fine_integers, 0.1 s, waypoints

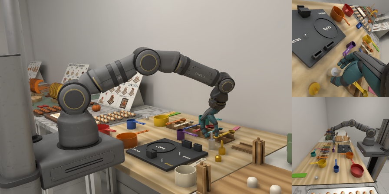R 539 -163 62, 0 -26 -97, 0 97 -26, 37, tips 12 14 104, 18 64 106, 4 64 105. Base. Camera -338 -915 444, 59 78 -19, 79 -61 -6
53922,-16304,6174,72,-31129,4058,3683,1225,1436,10443,1769,6361,10574,350,6399,10504,0,0,0

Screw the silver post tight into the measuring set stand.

53922,-16304,3774,20,-31160,4080,3602,1221,1489,10467,1766,6382,10576,351,6367,10545,0,0,0
